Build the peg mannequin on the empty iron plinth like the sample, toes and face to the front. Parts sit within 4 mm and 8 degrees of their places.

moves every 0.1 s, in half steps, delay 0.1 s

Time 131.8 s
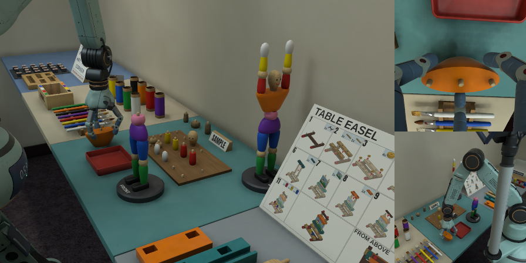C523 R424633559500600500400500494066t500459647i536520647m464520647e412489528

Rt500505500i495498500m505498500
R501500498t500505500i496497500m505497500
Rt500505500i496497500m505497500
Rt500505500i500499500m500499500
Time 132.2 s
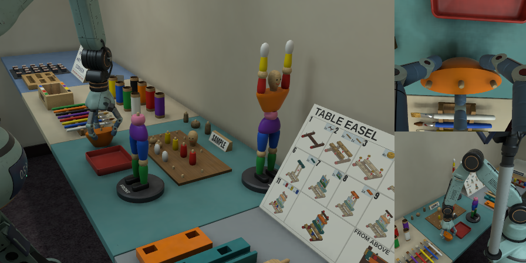C523 R424634559500600500400500494056t500465647i532518647m468519647e413490529

Rt500503499i495498499m504497499
Rt500505498i491497497m509495497
hold
Rt500505499i492498498m511494497
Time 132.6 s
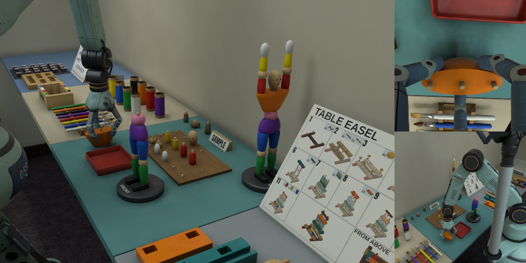C523 R424634559500600500400500494052t500467646i529516646m468518647e413490529

Ri494499499m510494497
hold
hold
R501478498
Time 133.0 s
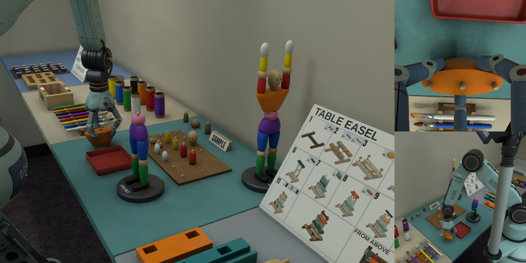C523 R424634559500600500400500494052t500468646i529516646m468518647e413490529

R504454493500502500500i493500499
R514426475500512500500
R525408453500524500500
R536402438500538500500
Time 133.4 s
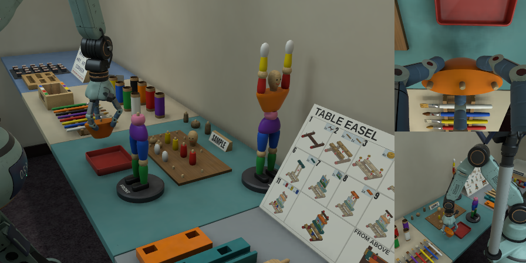C523 R427622555500600500400500501052t500468646i529516646m468518647e410483523

R542406425500550500500
R546410418500558500500
R548414414497562501500
R550416415497568501500i493501499
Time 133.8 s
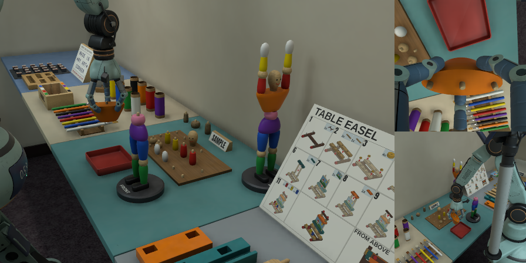C523 R436601538500600501407500538052t500468646i528516646m468518647e405468502

R550418415498570499500
R551416411498572499500
R550414413497570501500
R551414411497566501500
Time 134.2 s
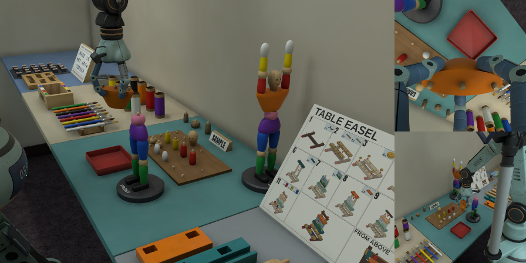C523 R446583519500600501439499579052t500468646i528517646m468518647e396460485

R551420409498562499500
R554436406498556499500
R554456406498548499500
R549492417498534499500
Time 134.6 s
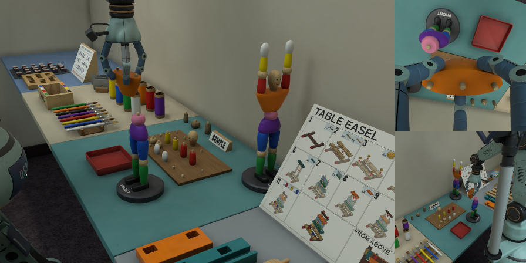C523 R457568499500600501478499598052t500468646i528517646m468518647e388457476

R539522435498520499500
R525534462
R509530484
R501518496498500499500
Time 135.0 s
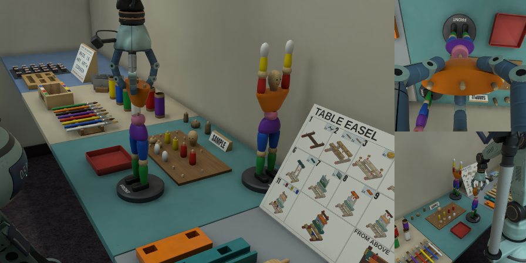C523 R464572487500600501491499600052t500468646i528517646m468518647e393458475

hold
hold
hold
R500502500
R500504500500498500500
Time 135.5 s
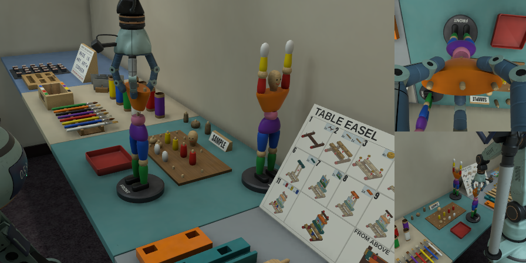C523 R464573487500600500491500600052t500468646i528517646m468518647e395459476

R500508500
R500510500
R500510500
R500508500
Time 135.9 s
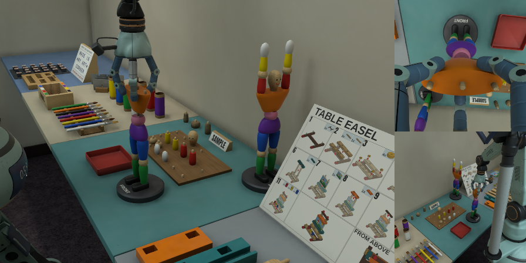C523 R464575487500600500490500600052t500468646i528517646m468518647e396459476

R500508500
R500508500
R500508500
R500508500
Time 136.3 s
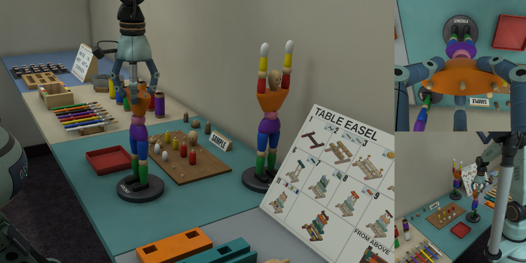C523 R464577487500600500490500600052t500468646i528517646m468518647e397459476

R500506500
hold
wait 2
R500500500t500502500i497500500m506497499
Rt500501500i499500500m501500500
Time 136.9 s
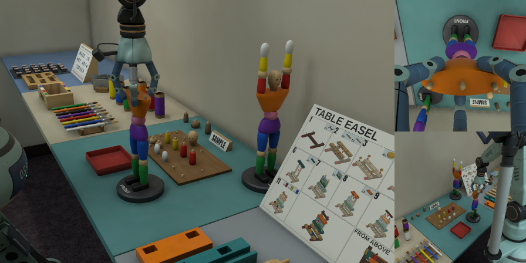C523 R464578487500600500490500600052t500468646i528517646m468518647e398460476

Rt500498500i502501500m498501500
Rt500495500i504502500m497502500
Rt500489500i508505500m493504500
Rm494503499
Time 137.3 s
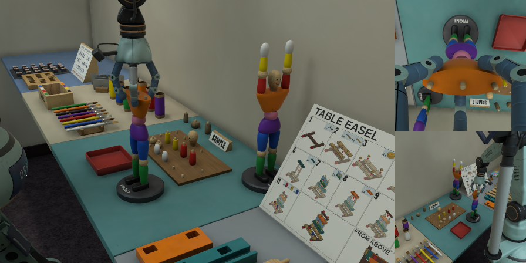C523 R464578487500600500490500600058t500465647i531518647m465520647e398460476

Rt500494500i505503500m498501500
hold
R500498500i501500500m502499500
R500494500
R500484500
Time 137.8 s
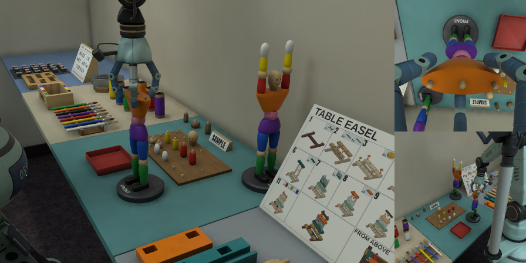C523 R464578487500600500490500600070t500457647i536521647m462522647e398460476

R500474500
R500470500
R500470500
R500478500
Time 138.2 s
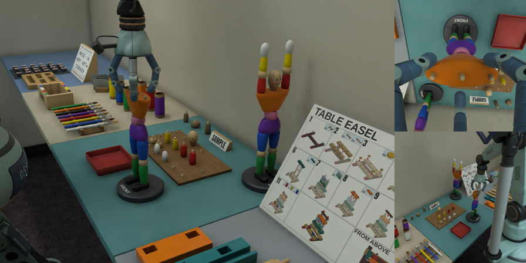C523 R464573487500600500490500600070t500457647i537521647m462522647e395459476

R500490500
R500498500
hold
hold
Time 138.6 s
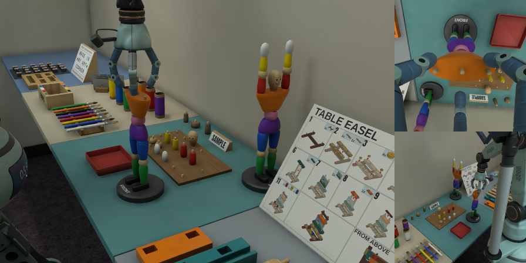C523 R464570487500600500490500600070t500457647i537521647m462522647e393458475

R504484508t500505500i496497500m505497500
R511468518
R524470545500496500500t500505500i496498500
R538484573500490500500t500507499i491495498m509495498
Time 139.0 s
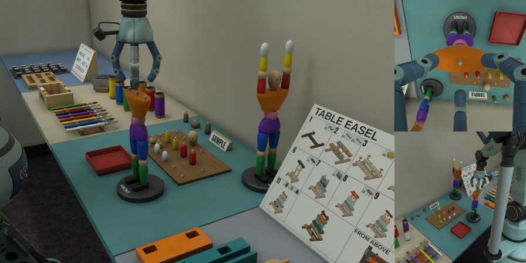C523 R465566490500600500490500599062t500461647i534519647m466519647e392458475

R549512591500486500500t500502499i498499499m502499499
R554538596500482500500t500499500
R552558596500478500500t500498501i503502501m497502501
R549570593501476498500
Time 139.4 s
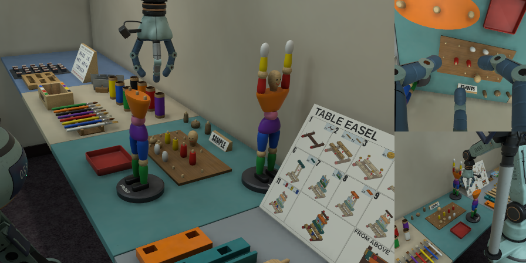C523 R476570510499600499478501598055t500464646i530517646m469518646e404462482

R545578590503474499500
R545580585503472499500
R545584585503472499500
R545586583503472499500
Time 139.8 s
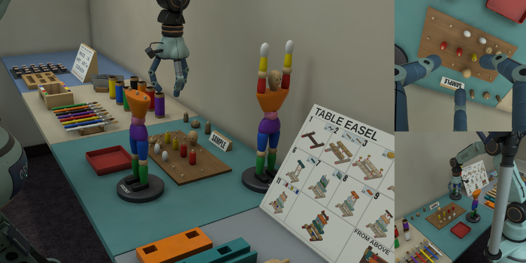C523 R486586529500600499459500591058t500463647i532518647m468519647e420474494

R544586581501474498500
R542588580501476498500
R539590577503478499500
R536590572503482499500
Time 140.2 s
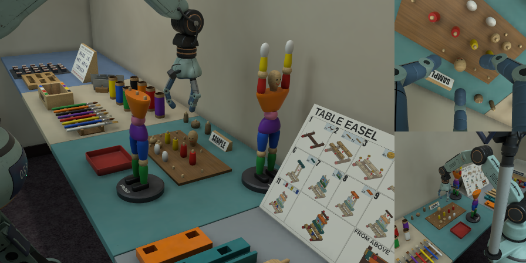C523 R495605547499600499443500582058t500463647i532518647m468519647e433492507

R527584555503488499500
R518576537501492498500
R509554518
R503534505
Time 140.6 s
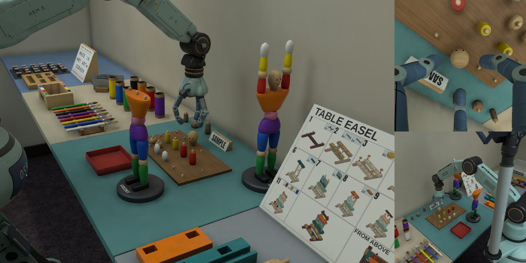C523 R500622557499600499436500577058t500463647i532518647m468519647e441510516

R501516498
R501506498
hold
hold
R500512500t500506500i496497500m505497500
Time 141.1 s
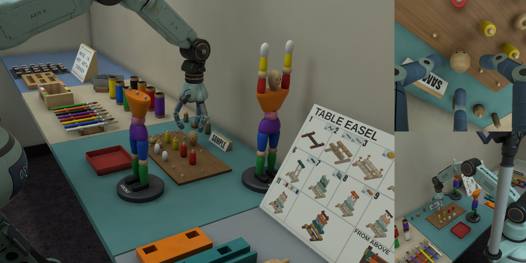C523 R501625557500600499436501577058t500463647i532518647m468519647e442513517

R500526500
R503536499t500506500i495497500
R503538499t500506500i495498500m505497500
R500530500t500506500i495498500m505497500
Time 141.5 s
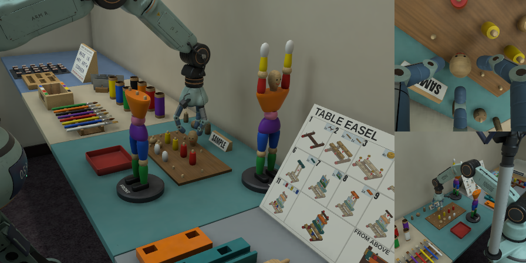C523 R501630557500600499436501577048t500469647i528516647m472516647e443516518

R500520500t500506500i495498500m505497500
R500510500t500506500i496497500m505497500
Rt500506500i496497500m505497500
Rt500506500i496497500m505497500
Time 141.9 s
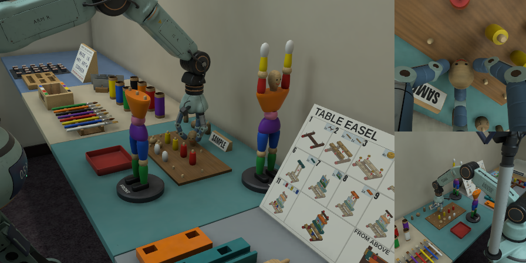C523 R501635557500600499436501577035t500476647i523514647m478513647e444520518

Rt500502499i498499499m502499499
Rt500505497i494497497m506496497
hold
hold
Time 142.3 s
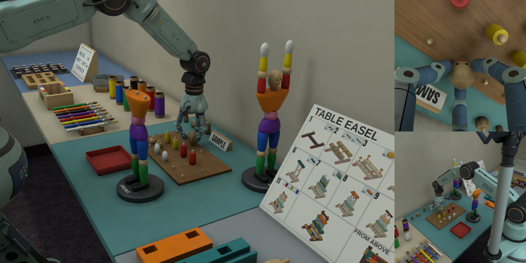C523 R501635557500600499436501577031t500478647i522512647m479512647e444520518

hold
hold
Rm506497497
hold
hold
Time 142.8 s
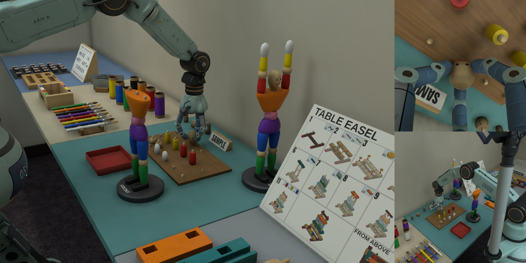C523 R501635557500600499436501577030t500479646i521512646m479512647e444520518

R500486500
R498470499
R494446492
R489426480500504500500
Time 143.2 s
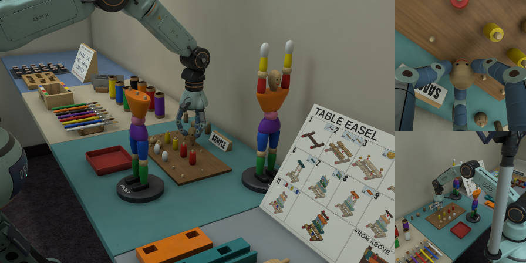C523 R501630557500600500436501577030t500479646i521513646m479512646e443517518

R481410459500510500500
R470400440499514502500
R465400430499516502500
R462402427499520502500
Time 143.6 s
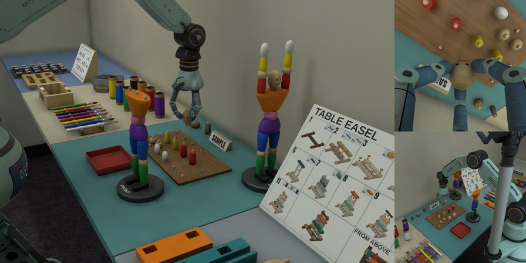C523 R496610547501600500442500582030t500479646i521513646m479512646e437499511

R462404425499524502500
R462404425499526502500
R461402425499526502500
R461402423497526501500
